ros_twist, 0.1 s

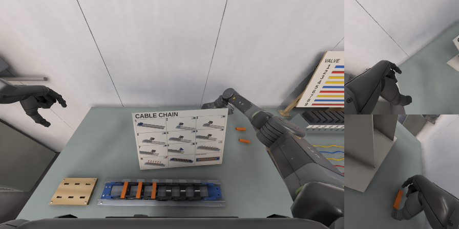R 572 -221 23, 0 0 -100, 11 99 0, 49, tips 15 3 124, 15 91 126, 7 43 74, -10 40 66, -22 39 59. L 340 401 334, 1 0 -100, -100 1 -1, 48, tips 15 -3 124, 15 -90 126, 7 -43 74, -10 -40 66, -22 -39 60. Base. Head 0 48. Camera 70 1 626, 67 0 -74, 0 -100 0

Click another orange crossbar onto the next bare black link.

right_twist: {linear: {x: 0.001, y: 0.000, z: -0.010}, angular: {x: 0.00, y: 0.00, z: 0.00}}
right_gripper: {position: 0.044}
right_thumb: {thumb_x: 0.000, thumb_y: 0.010, thumb_z: 0.000}
right_index: {index_x: 0.000, index_y: -0.020, index_z: 0.000}
right_middle: {middle_x: 0.000, middle_y: 0.000, middle_z: 0.000}
right_ring: {ring_x: 0.000, ring_y: 0.000, ring_z: 0.000}
right_little: {little_x: 0.000, little_y: 0.000, little_z: 0.000}
left_twist: {linear: {x: 0.000, y: 0.000, z: 0.000}, angular: {x: 0.00, y: 0.00, z: 0.00}}
left_gripper: {position: 0.048}
left_thumb: {thumb_x: 0.000, thumb_y: 0.000, thumb_z: 0.000}
left_index: {index_x: 0.000, index_y: 0.000, index_z: 0.000}
left_middle: {middle_x: 0.000, middle_y: 0.000, middle_z: 0.000}
left_ring: {ring_x: 0.000, ring_y: 0.000, ring_z: 0.000}
left_little: {little_x: 0.000, little_y: 0.000, little_z: 0.000}
cmd_vel: {linear: {x: 0.000, y: 0.000}, angular: {z: 0.00}}
head: {pan: 0.00, tilt: 0.00}
